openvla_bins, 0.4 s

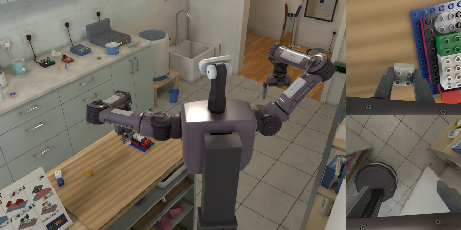R 542 -99 1783, 2 83 56, 100 -4 3, 110. L -262 145 1920, 2 83 56, 83 -33 45, 30. Base. Camera 1270, -2 -83 -56

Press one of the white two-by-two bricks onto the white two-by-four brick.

129 128 128 128 128 128 255 166 94 144 127 88 102 1 128 128 128
